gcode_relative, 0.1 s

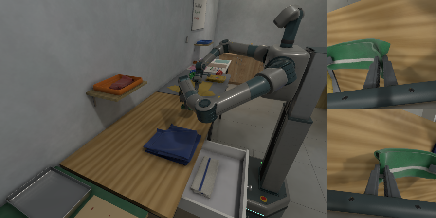R 590 -78 878, 0 41 -91, 0 91 41, 12. L 588 137 876, -1 -40 -92, -1 92 -40, 9. Base. Camera 253 1245 1479, 38 -79 -48, -90 -43 -1

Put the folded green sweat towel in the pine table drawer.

T1 G91 G1 X0.3 Y-0.4 Z-0.2 A0.0 B0.0 C0.0 S6.0
T2 G91 G1 X0.3 Y-0.4 Z-0.1 A0.0 B0.0 C0.0 S5.9
M100 (base) -9.4 12.8 0.0
